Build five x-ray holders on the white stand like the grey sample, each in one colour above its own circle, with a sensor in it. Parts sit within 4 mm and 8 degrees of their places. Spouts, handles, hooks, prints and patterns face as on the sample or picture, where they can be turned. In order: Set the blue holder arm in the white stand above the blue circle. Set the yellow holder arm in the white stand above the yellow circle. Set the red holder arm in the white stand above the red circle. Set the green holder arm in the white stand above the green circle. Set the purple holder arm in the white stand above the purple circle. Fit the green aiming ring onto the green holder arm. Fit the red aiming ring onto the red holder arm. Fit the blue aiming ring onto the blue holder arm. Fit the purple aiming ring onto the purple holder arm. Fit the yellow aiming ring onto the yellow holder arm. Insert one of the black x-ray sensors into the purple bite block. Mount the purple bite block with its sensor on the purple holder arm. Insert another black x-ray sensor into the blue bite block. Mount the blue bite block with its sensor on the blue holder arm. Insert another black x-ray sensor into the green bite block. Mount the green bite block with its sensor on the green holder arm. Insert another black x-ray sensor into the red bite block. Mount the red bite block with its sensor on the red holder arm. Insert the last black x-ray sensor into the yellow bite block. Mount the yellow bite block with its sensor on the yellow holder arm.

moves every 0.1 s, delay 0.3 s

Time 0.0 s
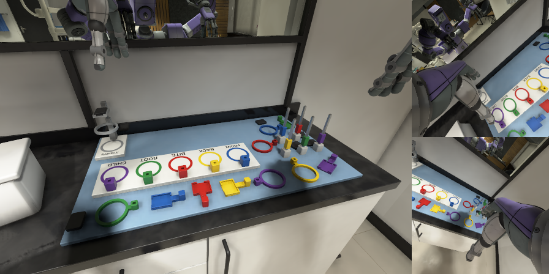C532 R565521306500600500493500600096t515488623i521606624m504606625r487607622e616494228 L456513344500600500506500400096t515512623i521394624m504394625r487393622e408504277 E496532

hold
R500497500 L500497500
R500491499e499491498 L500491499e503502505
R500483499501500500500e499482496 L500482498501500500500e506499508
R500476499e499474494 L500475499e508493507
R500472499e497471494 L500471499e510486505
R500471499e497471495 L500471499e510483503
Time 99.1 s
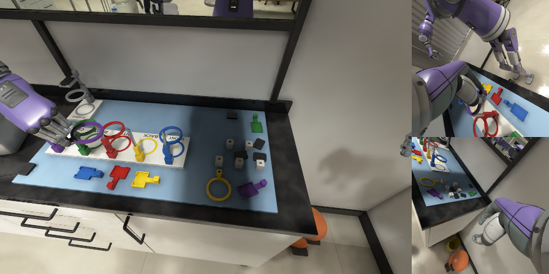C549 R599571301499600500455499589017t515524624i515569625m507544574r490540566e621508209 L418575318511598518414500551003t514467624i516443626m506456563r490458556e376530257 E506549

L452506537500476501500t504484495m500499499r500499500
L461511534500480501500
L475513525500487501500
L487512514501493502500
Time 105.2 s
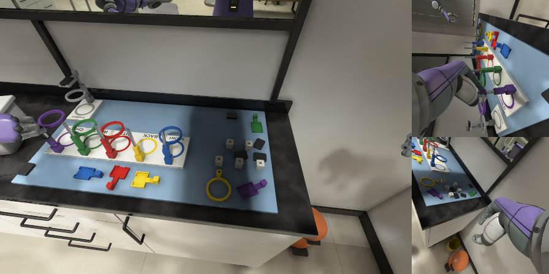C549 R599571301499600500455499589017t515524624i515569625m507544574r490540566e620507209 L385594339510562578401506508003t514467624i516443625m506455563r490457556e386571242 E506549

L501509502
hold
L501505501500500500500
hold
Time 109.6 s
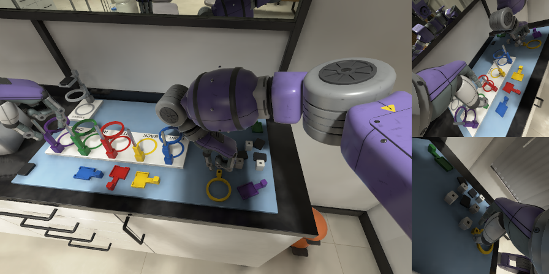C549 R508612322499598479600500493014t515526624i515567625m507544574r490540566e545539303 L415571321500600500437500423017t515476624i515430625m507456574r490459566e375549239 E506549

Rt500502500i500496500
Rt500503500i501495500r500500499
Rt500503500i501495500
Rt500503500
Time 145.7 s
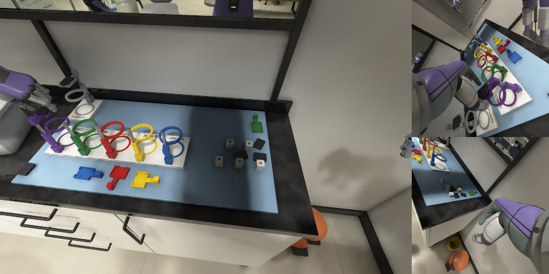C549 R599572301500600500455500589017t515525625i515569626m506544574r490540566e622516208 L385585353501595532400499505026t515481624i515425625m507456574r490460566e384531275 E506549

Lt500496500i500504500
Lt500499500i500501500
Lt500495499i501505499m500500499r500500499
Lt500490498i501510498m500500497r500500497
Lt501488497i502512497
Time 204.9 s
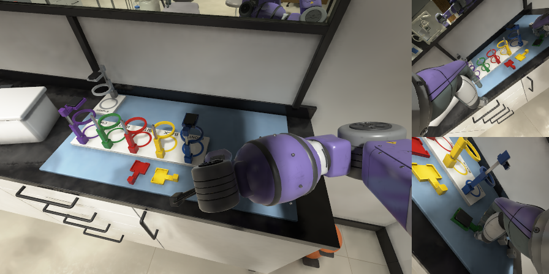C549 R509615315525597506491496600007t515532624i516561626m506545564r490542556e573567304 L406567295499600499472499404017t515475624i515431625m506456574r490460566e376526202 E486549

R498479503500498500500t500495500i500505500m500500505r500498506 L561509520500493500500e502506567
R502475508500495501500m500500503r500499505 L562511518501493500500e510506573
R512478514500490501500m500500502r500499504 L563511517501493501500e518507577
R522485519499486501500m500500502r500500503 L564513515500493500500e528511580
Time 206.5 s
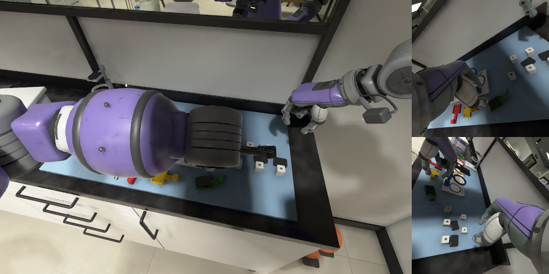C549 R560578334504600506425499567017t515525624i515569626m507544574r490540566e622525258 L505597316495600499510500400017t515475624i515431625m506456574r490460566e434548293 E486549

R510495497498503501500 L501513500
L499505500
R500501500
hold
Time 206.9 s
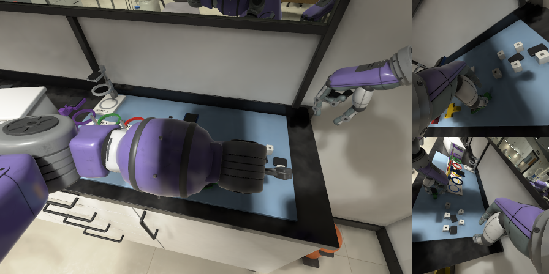C549 R570571332500600501427500569017t515525624i515569626m507544574r490540566e624524251 L510608316494600499512500401017t515475624i515431625m506456574r490460566e440554292 E486549

L500501500t500497500i500502500
L500508500500501500500
L500515500t500492499i500507499m500500498r500500499
L499517499500501500500t500496500i500504500m500501500r500500501
L499513500t500496500i500504500m500500501
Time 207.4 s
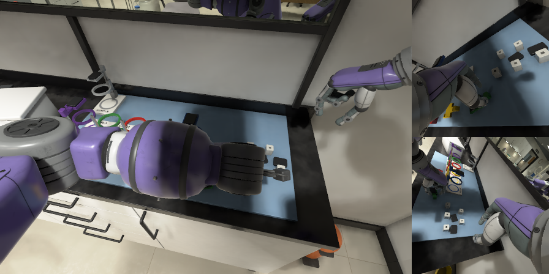C549 R570571332500600500427500569017t515525624i515569626m507544574r490540566e624524251 L510609316495600500511500401015t515474624i515432625m506456574r490460566e440555291 E486549

L499508500t500498500i500503500m500500501r500500501
L500503500t499496500i500504500
Li500504500
Lt500496500
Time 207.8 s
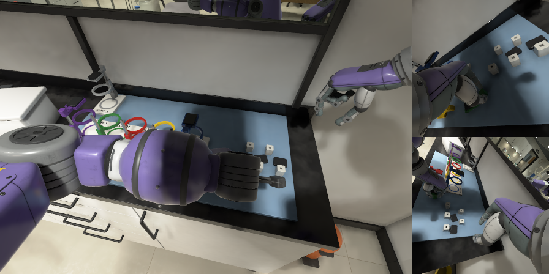C549 R570572332500600500427500569017t515525624i515569626m507544574r490540566e624524251 L510615315495600500510500401007t515468624i515437625m506457574r490460566e440558290 E486549

Lt501495498i501505498r500500499
Lt502489496i502511496m500500497r500500497
Lt502484494i503516494
Li502515495m500500497r500500497
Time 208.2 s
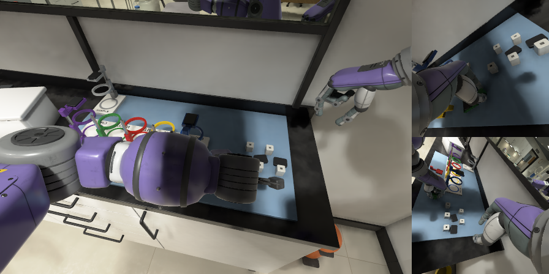C549 R570572332500600500427500569017t515525624i515569626m507544574r490540566e624524251 L510615315495600500510500401003t515466625i515439625m506457574r490460566e440558290 E486549

L500499500m500500497r500500497
L500493500m500500497r500500497
L499484500m500500497r500500497e498490504
L494469499500503500500e490480506
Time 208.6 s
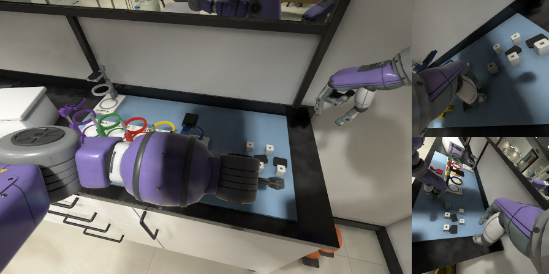C549 R570572332500600500427500569017t515525624i515569626m507544574r490540566e624524251 L510615315495600500510500401002t515465624i516441625m506456571r490460562e440558290 E486549

L486456497499508500500m500500497r500499497
L471451496499516501500
L457454495500524501500
L447461497500530501500m500500497r500499498e424464473
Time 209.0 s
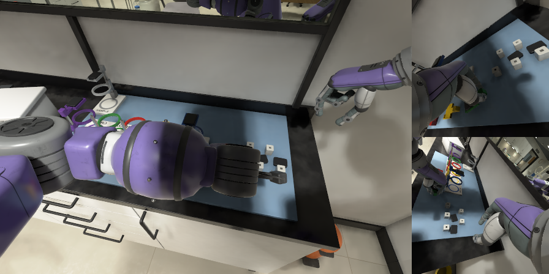C549 R570571332500600500427500569017t515525624i515569626m507544574r490540566e624524251 L507603315495600500505500400002t515465624i516441625m506456567r490459559e435551292 E486549

L444468500500532502500e422466460
L442474504500533502500e426470449
L443478508500534501500m500499499r499499499e437475443
L445482511500533501500
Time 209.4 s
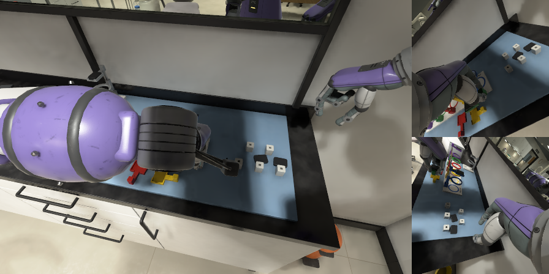C549 R570571332500600500427500569017t515525624i515569626m507544574r490540566e624524251 L488587314493600502468500405002t515465624i516441625m507456564r490458556e407537282 E486549

L446482515501532501500
L448485518501531501500
L450486520501531500500
L449487524501532500500
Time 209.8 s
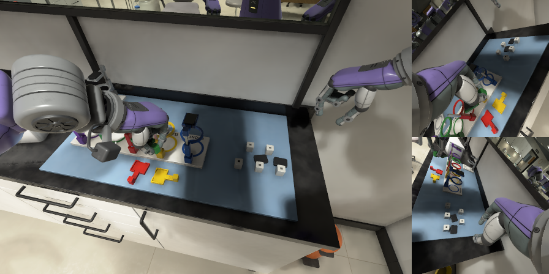C549 R570571332500600500427500569017t515525624i515569626m507544574r490540566e624524251 L465579318493600506428499430002t515465624i516441625m507455563r489457555e386528261 E486549

L448489527501533501500
L449491531501535501500
L450493535501535501500
L455499535501532500500
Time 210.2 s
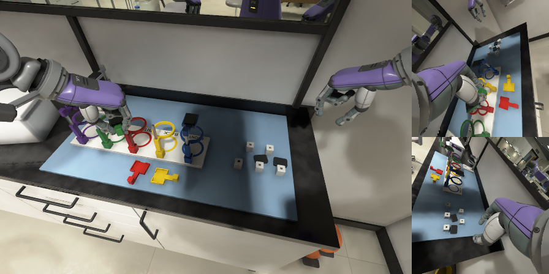C549 R570571332500600500427500569017t515525624i515569626m507544574r490540566e624524251 L444573327496599510406500467002t515465624i516441625m507455563r489457555e383529255 E486549

L463507533501527500500
L473513525501520501500
L486514514501511502500
L495513505
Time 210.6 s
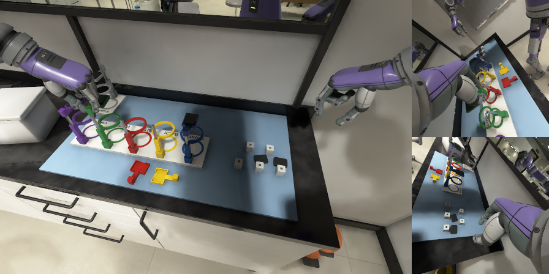C549 R570571332500600500427500569017t515525624i515569626m507544574r490540566e624524251 L426573341503599512401502511002t515465624i516441625m507455563r489457555e393531270 E486549

L499507501500501501500
L500502500500500501500
hold
hold
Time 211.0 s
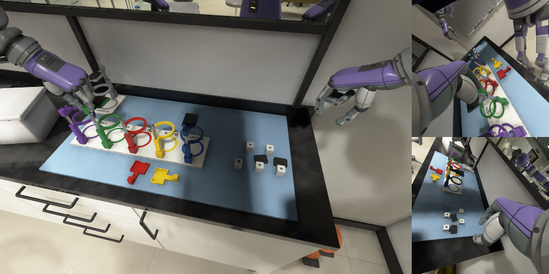C549 R570571332500600500427500569017t515525624i515569626m507544574r490540566e624524251 L422577345503599513402501520002t515465624i516441625m507455563r489457555e399532276 E486549

L500501500503500499500e496498496
L499502500506501498500e491500491
L498502500508501497500
L499503499507501497500
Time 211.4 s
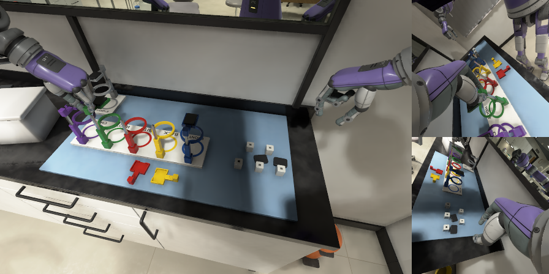C549 R570572332500600500427500569017t515525624i515569626m507544574r490540566e624524251 L422578345503599514402500520002t515465624i516440625m507455563r489457555e398532275 E486549

L500499500505500497500
hold
hold
L500500500
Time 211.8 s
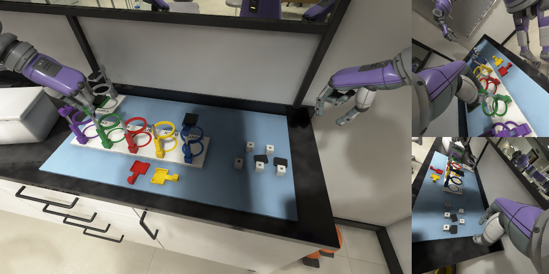C549 R570571332500600500427500569017t515525624i515569626m507544574r490540566e624524251 L422578345507597523402502521002t515465624i516441625m507455563r489457555e394533271 E486549

hold
hold
hold
L499500499
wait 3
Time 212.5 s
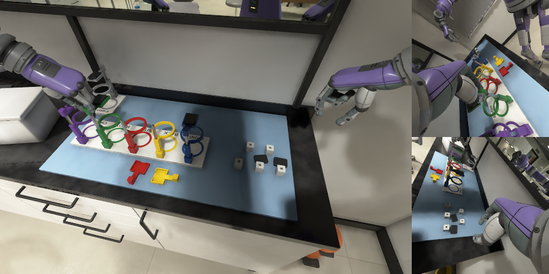C549 R570571332500600500427500569017t515525624i515569626m507544574r490540566e624524251 L422578345508597523402503521002t515465624i516440625m507455563r489457555e394533271 E486549

hold
L500501500
L500503500
L500504500
L500505500
L500505500
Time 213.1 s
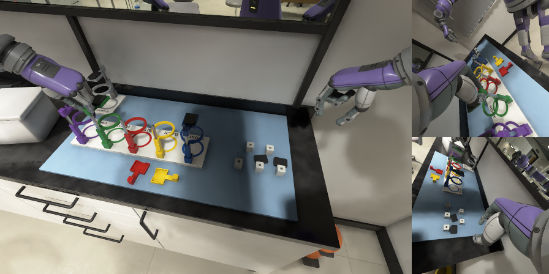C549 R570571332500600500427500569017t515525624i515569626m507544574r490540566e624524251 L421578345508597523402503521002t515465624i516440625m507455563r489457555e394533271 E486549

L500505500
L500505500
L500505500
hold
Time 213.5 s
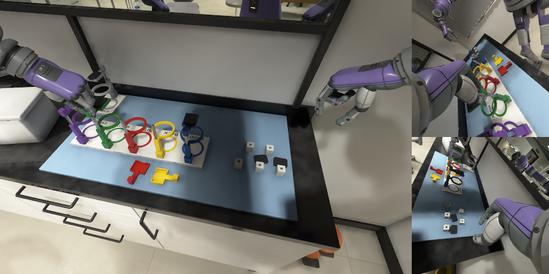C549 R570571332500600500427500569017t515525624i515569626m507544574r490540566e624524251 L421580345508597523402503521002t515465624i516440625m507455563r489457555e394535271 E486549

hold
hold
Lt503478491i504523490r500500501
Lt504474489i505526488
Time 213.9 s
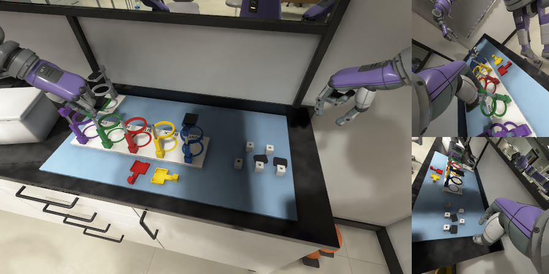C549 R570571332500600500427500569017t515525624i515569626m507544574r490540566e624524251 L421581345508597524402503521002t515465624i516440625m507455563r489457555e394535271 E486549

L499507500500501501500t504474489i504527487
L499511500500502501500i502528486
L499514500t505474489i504527487
L499517501499502500500
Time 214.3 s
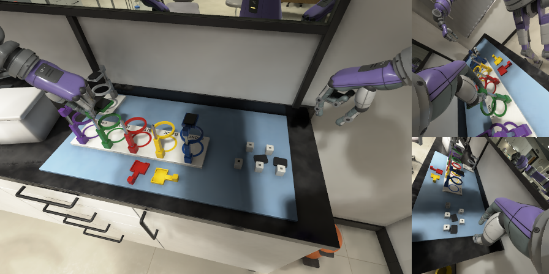C549 R570571332500600500427500569017t515525624i515569626m507544574r490540566e624524251 L421581345508597524402503522001t514464623i517441625m507455563r489457556e394535271 E486549

L499517501
L499515501
hold
hold
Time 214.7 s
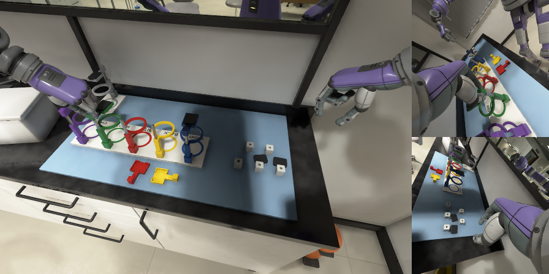C549 R570572332500600500427500569017t515525624i515569626m507544574r490540566e624524252 L422584346509597524403503524001t514464623i516441625m507455563r489457556e395537272 E486549

hold
hold
L499511500499496501500
L500511500499491501500
L500510501499488501500
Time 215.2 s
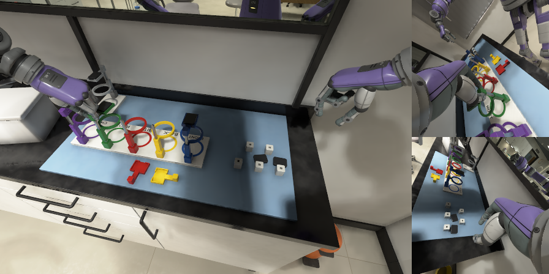C549 R570572332500600500427500569017t515525624i515569626m507544574r490540566e623524252 L421584346509597524403503524001t514464623i516441625m507455563r489457556e395537272 E486549

L500510501499488501500
Lt505473489i505526488
L499510501500497500500
hold
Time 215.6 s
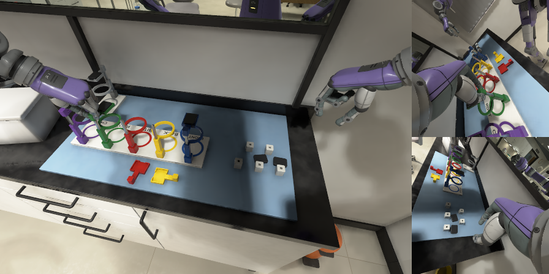C549 R570571332500600500427500569017t515525624i515569626m507544574r490540566e624524252 L422584346505597524401503510001t513464623i516441625m507455563r489457556e392537268 E486549

hold
L499509502499496501500e499499498
L500509502499492501500e496499494
L500508501499490500500e494500492
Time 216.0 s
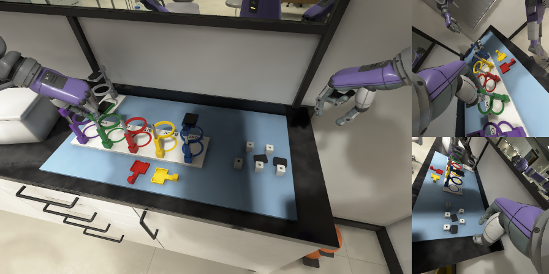C549 R570571332500600500427500569017t515525624i515569626m507544574r490540566e624524252 L422584346505597525400503508001t512464623i516441625m507455563r489457556e391537267 E486549

L500508501499490500500
hold
hold
hold
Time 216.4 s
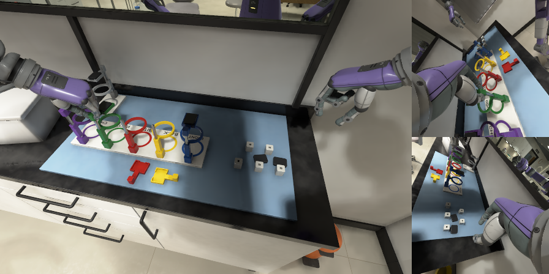C549 R570571332500600500427500569017t515525624i515569626m507544574r490540566e624524252 L422584346502597525400503496001t511465623i516442624m507455563r489457556e389536264 E486549

L499505502t506479492i503519492
L498503502t502493498i501507498
L499503502t500501500i500499500
L499502502t500501500
Lt500501500i500498500
L499500501t500502500i500498500
